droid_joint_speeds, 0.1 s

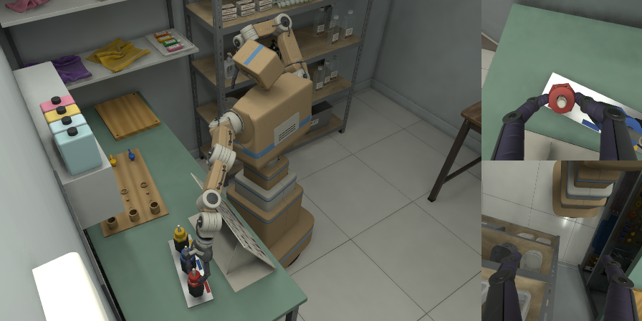R joints 144 18 -97 108 -84 47 90, 313 -146 238, 0 0 -100, 0 100 0, 126, tips 0 -74 146, 0 74 147. L joints 67 142 -131 41 -23 52 -150, -318 786 117, -1 41 -91, 100 2 0, 35, tips 0 26 145, 0 -25 146. Torso joints 349. Base. Camera -976 1237 1400, 50 -53 -68, -73 -68 -1

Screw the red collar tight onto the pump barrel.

[0.00, -0.02, 0.00, -0.01, 0.00, 0.00, 0.00, 0.00, 0.000, 0.000, 0.000, 0.000, 0.000, 0.000, 0.01, -0.02, -0.02, -0.02, 0.01, 0.01, 0.01, 0.84, 0.000, 0.148, 0.070, 0.000, -0.203, 0.110, 0.000, 0.000, 0.000, 0.00]
